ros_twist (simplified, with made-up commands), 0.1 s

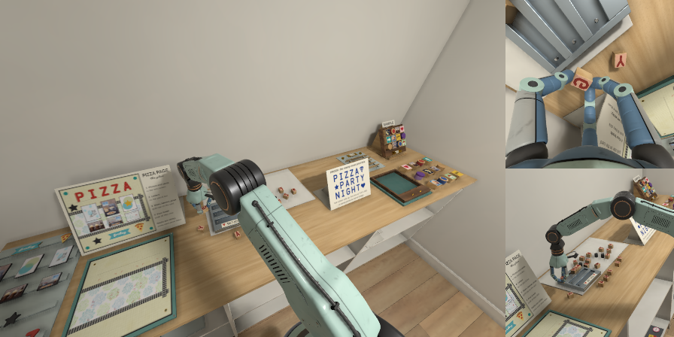R 621 211 81, 0 1 -100, -35 94 1, 20, tips 0 -35 146, 8 5 147, -8 5 146. Base. Camera 49 177 736, 73 -30 -62, -38 -93 0

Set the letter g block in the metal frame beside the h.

twist: {linear: {x: 0.041, y: -0.125, z: 0.001}, angular: {x: 0.03, y: 0.02, z: -1.98}}
gripper: {position: 0.005}
thumb: {thumb_x: 0.000, thumb_y: 0.000, thumb_z: 0.000}
index: {index_x: 0.000, index_y: 0.000, index_z: 0.000}
middle: {middle_x: 0.000, middle_y: 0.000, middle_z: 0.000}
cmd_vel: {linear: {x: 0.000, y: 0.000}, angular: {z: 0.00}}
